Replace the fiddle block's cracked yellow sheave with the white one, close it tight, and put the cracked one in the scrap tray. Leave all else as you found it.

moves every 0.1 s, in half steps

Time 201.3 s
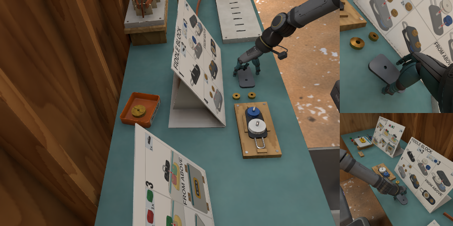C549 R551675443500600500400500503050t512497604i513581605m505537562e628580410

hold
hold
Rt501504500i500497500
Rt501506500i500495500
Ri500495500
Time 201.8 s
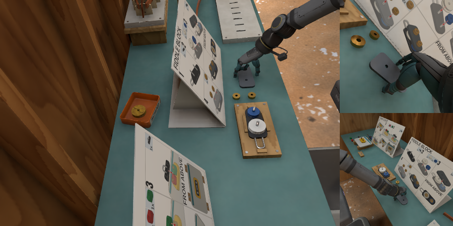C549 R552677443500600500400500503047t513498604i513579605m505537562e627580411

Rt500506500i500495500
Rt500506500i500495500
Ri500495500
Rt500504500i500495500
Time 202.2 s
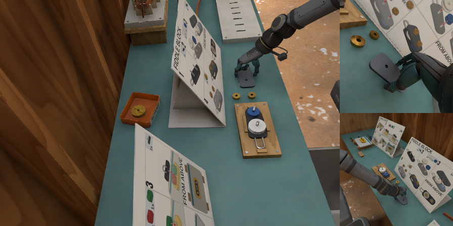C549 R552677443500600500400500503036t513506604i513573605m505537562e627580411

Rt500504500i500495500
Ri500495500
Rt500500501i500499500
Rt500509500i500490500m500500499
Rt501519498i501481498m500500497
Rt501525495i502475495
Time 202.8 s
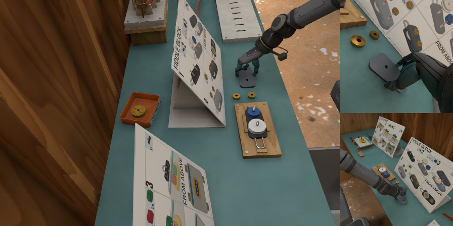C549 R552677443500600500400500503032t513509605i513570605m505537561e627580411

Rm500500497
Rt502526495i503474495m500500497
hold
Rm500500497
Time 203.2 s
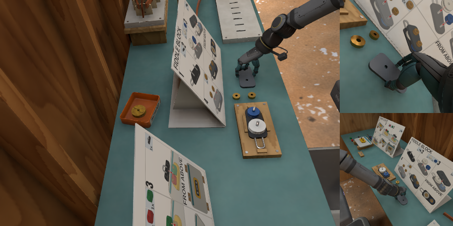C549 R552677443500600500400500503031t513510605i513569605m505537557e627580411

hold
hold
R498472500m500500498
R499440496
R497402482
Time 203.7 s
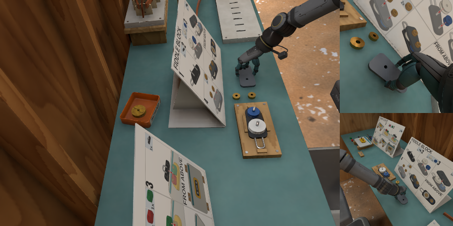C549 R551674443500600500400500503031t513510605i514569605m505537554e629579410

R497386457m500501498
R492408413
R490442371
R488476340
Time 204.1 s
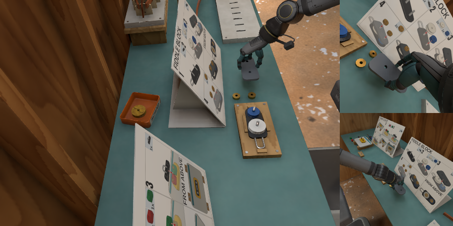C549 R551659433500600500400500503031t513510605i514569605m505538552e639575405

R486492324
R487496320498498500500
R487498322
R488498332
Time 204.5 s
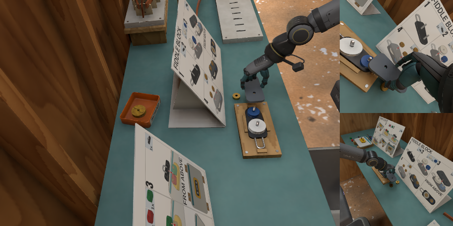C549 R549658405500600501400500502031t513510605i514569605m505538552e644574401

R490500350
R492510387
R496520427498500500500
R499520463
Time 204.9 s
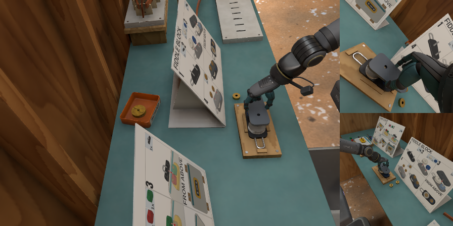C549 R547659385500600500400500502031t513510605i514569605m505538552e642575397

hold
hold
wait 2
R499500502
hold
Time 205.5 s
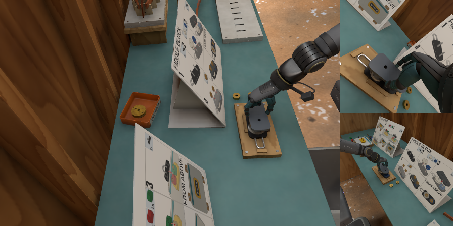C549 R548661383500600500400500502031t513510605i514569605m505538552e641575396

hold
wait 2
R500500506500502500500
R501502510500506498500
R501506510
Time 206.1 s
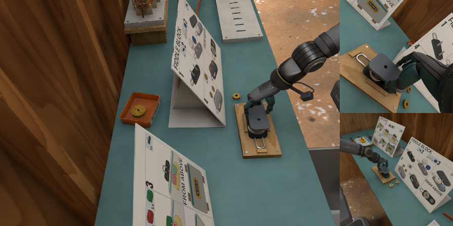C549 R547661383500600500400500503031t513510605i514569605m505538552e641575396

R501512506
hold
hold
hold
R500496502
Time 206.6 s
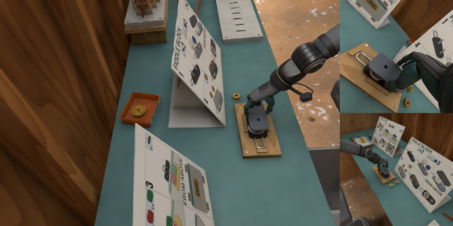C549 R548662384501600499400501504031t513510605i514569605m505538552e640575396

R499490502
R496492501
R494498501
R494504501
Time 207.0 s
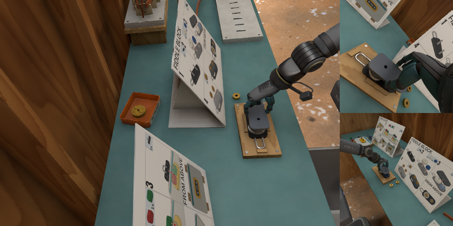C549 R547661384501600499400501504031t513510605i514569605m505538552e641575396

R496506501
R498504500
R500502498
R501500498
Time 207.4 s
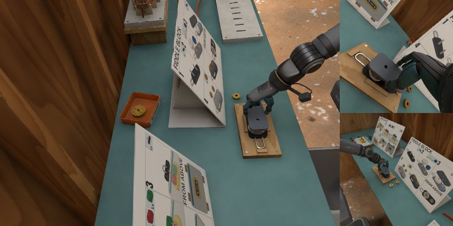C549 R547662384501600500400501504031t513510605i514569605m505538552e640575395

R503500497t503526495
R506500499
hold
R504500501
